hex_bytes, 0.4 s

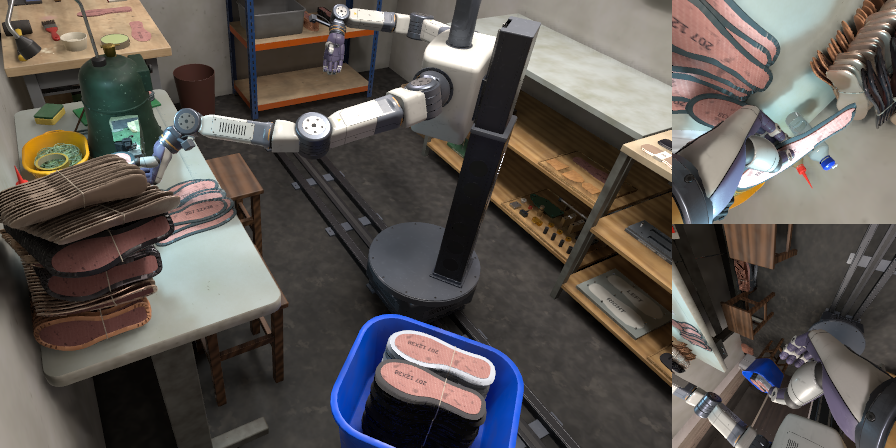R 21 787 1836, -3 -1 -100, -13 99 -1, 47, tips 15 15 125, 21 78 125, 4 78 125, -12 79 121, -27 80 110. L -502 796 1076, -91 0 -41, -8 -98 17, 0, tips 15 -37 124, 20 -52 126, 4 -50 125, -13 -47 122, -27 -49 109. Base. Camera 1706, 4 65 76, 100 -6 0

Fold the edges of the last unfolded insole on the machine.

8008008008008008008178008008008008008008008008008008008008008008007A58137A38198BA7FCFFF800800800800800800800800800800800800800800800800800800
